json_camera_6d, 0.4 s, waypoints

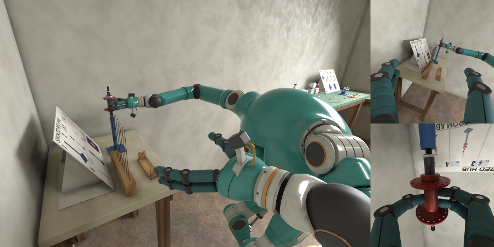R -389 -102 918, -97 7 -24, 25 37 -89, 18, tips 0 -19 129, 12 16 130, -12 15 130. L 13 63 370, -68 -18 71, 70 -44 56, 126, tips 0 75 145, 12 -74 147, -12 -74 147. Base. Camera 525, 2 -93 -37
{"right": {"position": [-0.389, -0.102, 0.918], "rotation": [-0.024, 0.925, 0.378, 0.252, 0.372, -0.894], "gripper": 0.018, "thumb": [0.000, -0.019, 0.129], "index": [0.012, 0.016, 0.130], "middle": [-0.012, 0.015, 0.130]}, "left": {"position": [0.013, 0.063, 0.370], "rotation": [-0.212, -0.879, -0.426, 0.699, -0.442, 0.563], "gripper": 0.126, "thumb": [0.000, 0.075, 0.145], "index": [0.012, -0.074, 0.147], "middle": [-0.012, -0.074, 0.147]}, "base": [0.000, 0.000, 0.000]}

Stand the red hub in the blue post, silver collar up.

{"right": {"position": [-0.389, -0.094, 0.921], "rotation": [-0.024, 0.925, 0.379, 0.252, 0.372, -0.893], "gripper": 0.003, "thumb": [0.000, -0.002, 0.120], "index": [0.012, 0.000, 0.122], "middle": [-0.012, 0.000, 0.122]}, "left": {"position": [0.014, 0.064, 0.370], "rotation": [-0.211, -0.879, -0.427, 0.699, -0.441, 0.562], "gripper": 0.126, "thumb": [0.000, 0.075, 0.145], "index": [0.012, -0.074, 0.147], "middle": [-0.012, -0.074, 0.147]}, "base": [0.000, 0.000, 0.000]}
